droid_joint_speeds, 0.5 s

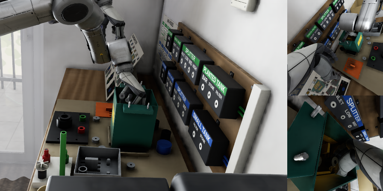R joints 118 20 -119 93 98 -77 108, 647 -29 134, -28 -28 -92, 86 -50 -11, 30, tips 15 26 134, 26 72 136, 6 72 135, -11 46 60. L joints 61 73 -27 123 91 -88 28, 572 270 316, -7 5 -100, -82 57 9, 42, tips 14 -21 134, 26 -79 135, 7 -80 136, -11 -43 71. Torso joints 655. Base. Camera 516 -941 623, 18 90 -40, 98 -13 14

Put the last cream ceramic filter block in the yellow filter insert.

[-0.01, -0.01, 0.00, 0.00, -0.01, 0.00, 0.01, 0.86, -0.002, -0.011, 0.000, 0.000, 0.004, 0.000, 0.000, 0.003, 0.000, 0.000, 0.000, 0.000, 0.00, 0.00, 0.00, 0.00, 0.00, 0.00, 0.00, 0.60, 0.000, 0.000, 0.000, 0.000, 0.000, 0.000, 0.000, 0.000, 0.000, 0.000, 0.000, 0.000, 0.000, 0.000, 0.000, 0.000]
